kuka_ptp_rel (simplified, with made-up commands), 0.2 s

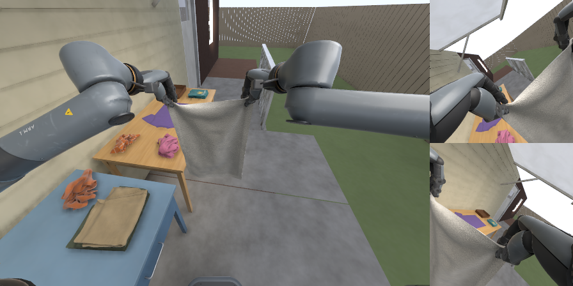R joints 93 88 -76 135 55 -53 78, 569 -100 1407, 34 18 -92, 91 19 37, 0, tips 14 37 124, 24 50 125, 6 50 126, -13 48 121. L joints 46 72 -23 135 52 -71 57, 566 140 1406, 35 -18 -92, -90 20 -39, 0, tips 18 -37 124, 24 -54 126, 6 -51 126, -13 -47 121. Torso joints 862. Base. Head 0 43. Camera 136 0 1622, 73 0 -68, 0 -100 0

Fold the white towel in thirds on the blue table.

R: PTP_REL {A1 -0.02, A2 -0.37, A3 -0.08, A4 -0.34, A5 -0.06, A6 -0.03, A7 -0.04}
L: PTP_REL {A1 -0.03, A2 -0.07, A3 -0.09, A4 -0.29, A5 0.00, A6 0.18, A7 -0.19}
SET_base({forward -60.7, left -0.1, turn_left 0.26})
